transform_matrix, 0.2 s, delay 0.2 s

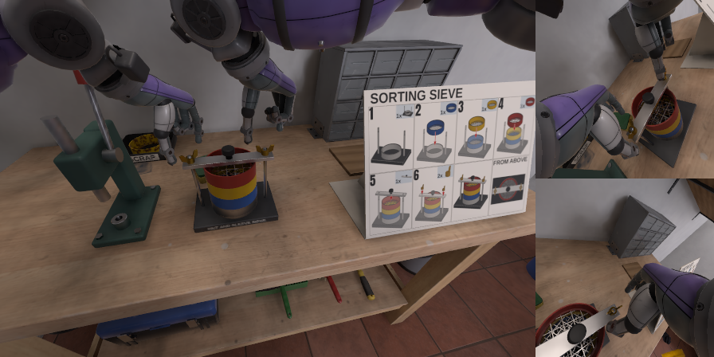R 552 -87 199, 3 3 -100, 57 -82 -1, 44, tips 22 6 124, 15 87 125, 6 43 74, -10 40 66. L 556 69 181, 0 -1 -100, -85 53 0, 43, tips 15 -7 125, 15 -86 125, 6 -44 74, -10 -40 66. Base. Head -11 39. Camera 188 -16 382, 76 -15 -63, -20 -98 0
right matrix: 0.821 0.570 0.026 0.552 0.569 -0.822 0.034 -0.087 0.041 -0.013 -0.999 0.199; gripper: 0.044; thumb: 0.022 0.006 0.124; index: 0.015 0.087 0.125; middle: 0.006 0.043 0.074; ring: -0.010 0.040 0.066
left matrix: -0.527 -0.850 -0.003 0.556 -0.850 0.527 -0.009 0.069 0.009 -0.002 -1.000 0.181; gripper: 0.043; thumb: 0.015 -0.007 0.125; index: 0.015 -0.086 0.125; middle: 0.006 -0.044 0.074; ring: -0.010 -0.040 0.066
base: 0.000 0.000 0.000
head: -0.198 0.682

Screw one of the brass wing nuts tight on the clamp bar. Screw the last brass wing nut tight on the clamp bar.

right matrix: 0.613 0.775 0.153 0.521 0.701 -0.623 0.348 -0.113 0.365 -0.106 -0.925 0.229; gripper: 0.041; thumb: 0.016 0.008 0.125; index: 0.015 0.086 0.125
left matrix: -0.381 -0.924 -0.019 0.519 -0.909 0.379 -0.175 0.091 0.169 -0.050 -0.984 0.209; gripper: 0.042; thumb: 0.015 -0.008 0.125; middle: 0.006 -0.044 0.073; ring: -0.010 -0.040 0.065
head: -0.196 0.681
